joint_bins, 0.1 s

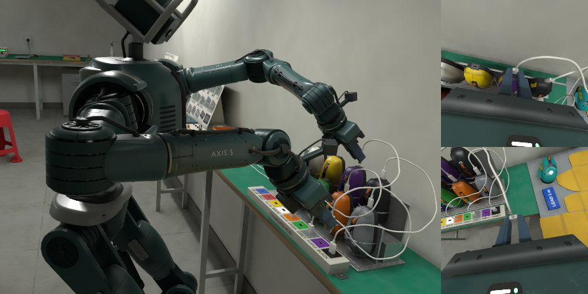R joints 106 80 -106 120 79 -45 18, 497 -291 974, 62 31 -72, 44 -90 -1, 15. L joints 108 2 -108 72 67 -83 98, 621 22 1018, 64 31 -71, 44 -90 0, 11. Torso joints 346. Base. Camera 337 -996 1307, -7 96 -28, 99 10 7

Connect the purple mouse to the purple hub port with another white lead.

128 128 128 128 128 128 128 0 129 127 124 129 130 130 130 0 128 128 128 128
